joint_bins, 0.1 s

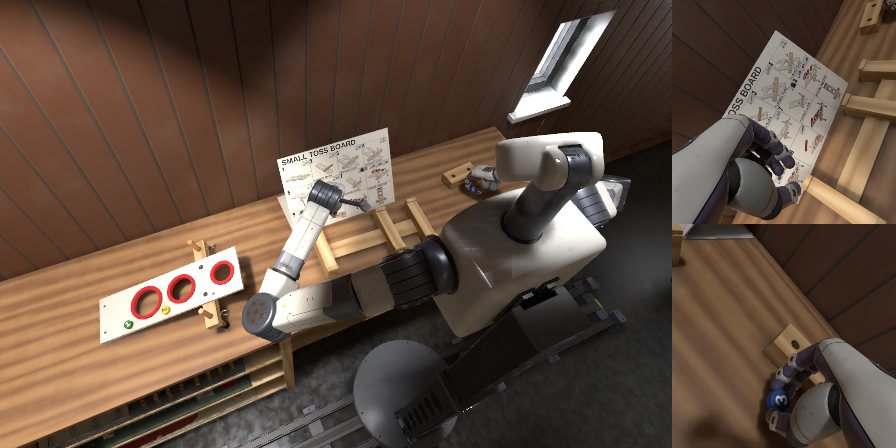R joints 21 60 -53 74 79 -20 -18, 500 -445 55, -1 -1 -100, 95 30 -1, 17, tips 15 29 124, 24 61 125, 6 62 125, -10 43 56, -22 42 51. L joints 23 52 -31 127 51 -72 14, 455 186 303, 0 0 -100, -81 59 0, 14, tips 15 -32 124, 21 -62 125, 4 -62 125, -12 -62 121, -27 -64 109. Torso joints 902. Base. Camera -198 542 1362, 48 -27 -84, -40 -91 6

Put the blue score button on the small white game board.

130 129 129 143 111 118 143 7 128 128 128 128 128 128 128 128 128 128 128 128 128 128 128 128 128 128 128 128 128 128 40 128 128 128 128 128 128 128 128 128 128 128 128 128 128 128 128 128 128 128
